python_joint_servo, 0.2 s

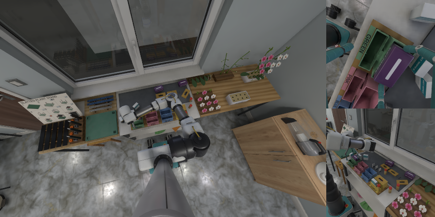R joints 67 -1 -96 104 65 -92 107, 374 193 861, 1 -4 -100, 100 -2 2, 125, tips 0 -76 200, 56 33 200, -57 34 200. Torso joints 431. Base. Camera 37 -15 1930, 35 -8 -93, -22 -97 0
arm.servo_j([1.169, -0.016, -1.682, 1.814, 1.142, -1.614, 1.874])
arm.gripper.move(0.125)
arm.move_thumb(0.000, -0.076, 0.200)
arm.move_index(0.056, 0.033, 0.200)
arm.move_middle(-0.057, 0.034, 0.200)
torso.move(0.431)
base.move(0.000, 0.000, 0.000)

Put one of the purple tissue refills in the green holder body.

arm.servo_j([1.155, -0.015, -1.696, 1.802, 1.123, -1.599, 1.868])
arm.gripper.move(0.110)
arm.move_index(0.049, 0.032, 0.200)
arm.move_middle(-0.050, 0.033, 0.200)
